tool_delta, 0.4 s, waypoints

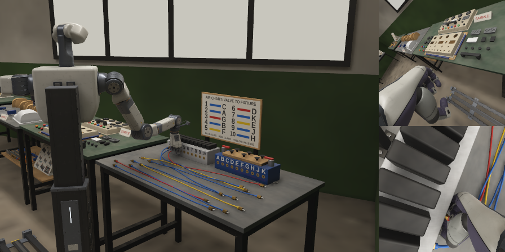R -102 692 2263, -31 78 54, 39 62 -68, 0, tips 14 40 104, 18 63 107, 7 45 62, -10 43 55, -22 42 51. L -927 412 2174, 0 100 0, 15 0 -99, 15, tips 17 -25 106, 17 -68 107, 6 -44 74, -10 -40 66, -21 -39 60. Base. Camera 728, 0 22 97, 100 0 0

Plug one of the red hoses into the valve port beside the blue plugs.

R510498500505500497500t507522485i506475482m500500500r500500500l500500500 L502499500500500500501t499501500i500500500m500500500r500500500l500500500 B500500500
